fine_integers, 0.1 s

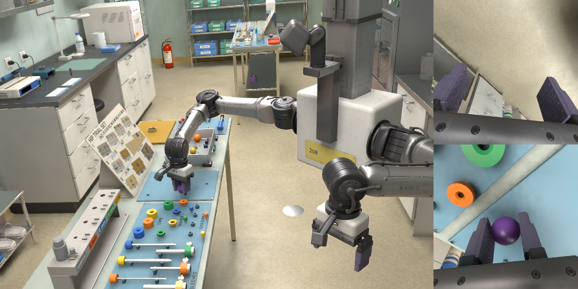R 412 -448 41, 0 -1 -100, 26 -97 1, 35. L 525 359 264, 0 0 -100, 0 -100 0, 94. Base. Camera 1147 779 864, -55 -73 -42, -77 63 -8
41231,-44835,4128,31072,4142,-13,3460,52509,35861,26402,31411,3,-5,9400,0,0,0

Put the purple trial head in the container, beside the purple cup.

39085,-47216,7701,31188,3216,-12,2511,52488,35833,26383,31410,5,-8,9400,-3,-1,-3
